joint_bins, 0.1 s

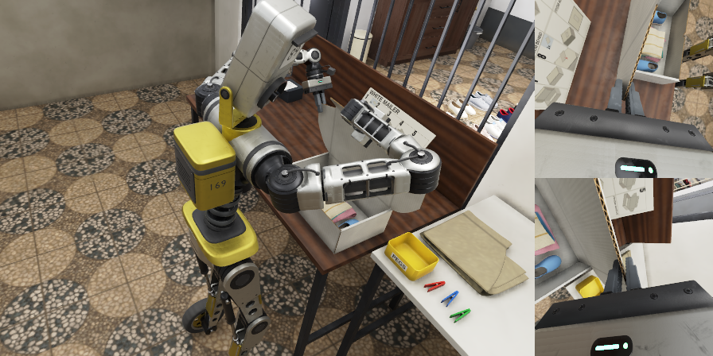R joints 107 33 -97 117 54 -83 -1, 512 -85 1160, 77 -1 -64, 64 -1 77, 9. L joints 92 47 -94 57 127 -83 -83, 555 276 1065, 0 -57 -82, -100 1 -1, 8. Torso joints 481. Base. Camera -370 -746 1824, 43 63 -64, 86 -50 8

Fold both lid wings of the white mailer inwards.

125 128 122 136 106 124 139 19 128 128 128 128 128 128 128 21 128 128 128 128
